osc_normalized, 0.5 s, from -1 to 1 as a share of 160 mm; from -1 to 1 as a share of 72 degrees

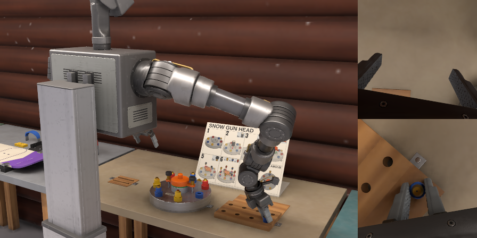R 425 -464 38, 37 -21 -91, -50 -87 0, 23. L 548 260 174, 47 0 -88, 0 -100 0, 110. Base. Camera -961 -1136 788, 76 60 -23, 62 -79 -1

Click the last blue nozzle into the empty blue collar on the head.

[-0.011, 0.220, 0.348, -0.006, 0.002, 0.094, 0.77, 0.000, 0.000, 0.000, 0.000, 0.000, 0.000, -1.00, 0.000, 0.000, 0.000]
